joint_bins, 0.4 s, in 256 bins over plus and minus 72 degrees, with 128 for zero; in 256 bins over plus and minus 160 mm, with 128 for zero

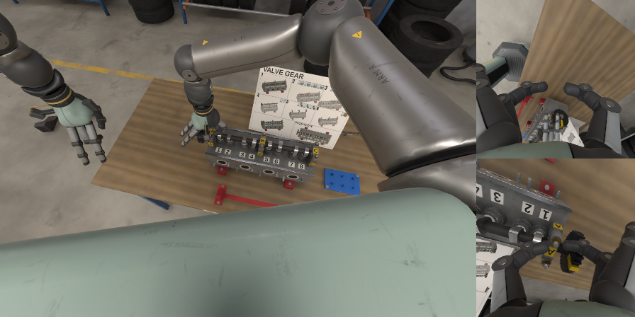R joints 93 -1 -112 80 -69 7 76, 515 48 189, -1 0 -100, -8 100 0, 19, tips 0 -19 129, 23 102 129, 0 18 130, -23 103 129. L joints 119 59 -125 107 -76 11 -43, 495 372 298, 0 1 -100, 100 4 0, 23, tips 0 21 129, 23 -103 129, 0 -19 131, -23 -102 129. Torso joints 854. Base. Camera 118 -6 779, 44 -6 -90, -13 -99 0

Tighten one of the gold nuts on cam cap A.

135 125 117 130 139 135 72 27 128 131 128 128 128 128 128 124 128 128 128 128 128 128 128 128 128 128 128 46 128 128 128 128 128 128 128 128 128 128 128 128 130 128 128 128
